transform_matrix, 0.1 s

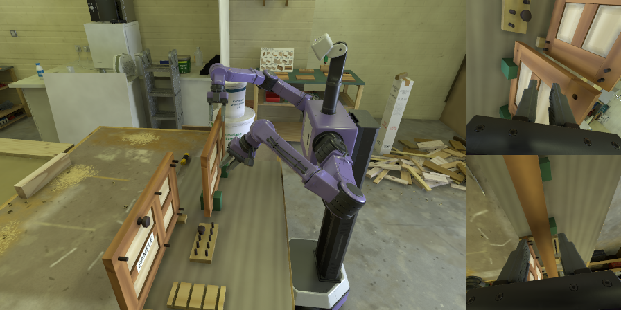R 556 14 348, 0 39 -92, -100 0 0, 46. L 475 342 299, 62 -9 -78, 79 6 61, 22. Base. Camera 358 1207 866, 9 -86 -51, -99 -10 0
right matrix: -0.001 -1.000 -0.004 0.556 -0.922 0.000 0.388 0.014 -0.388 0.004 -0.922 0.348; gripper: 0.046
left matrix: 0.013 0.787 0.617 0.475 0.994 0.058 -0.094 0.342 -0.110 0.614 -0.782 0.299; gripper: 0.022
base: 0.000 0.000 0.000

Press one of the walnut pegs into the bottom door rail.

right matrix: -0.002 -1.000 -0.003 0.556 -0.921 0.000 0.388 0.013 -0.388 0.004 -0.921 0.309
left matrix: 0.020 0.898 0.440 0.484 0.988 0.050 -0.147 0.377 -0.154 0.437 -0.886 0.247
